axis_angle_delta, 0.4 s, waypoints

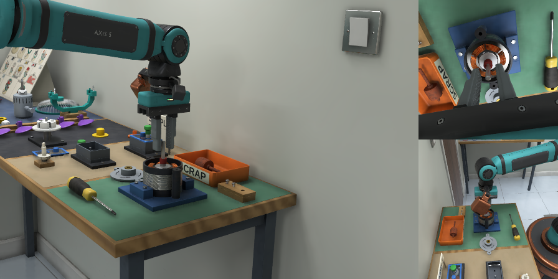R 664 -105 123, 0 0 -100, -94 33 0, 24. Camera -278 -803 442, 83 51 -25, 53 -85 4

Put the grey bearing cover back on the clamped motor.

position: 0.2 0.5 0.8; rotation: 0.77 -0.57 -0.30 0.5
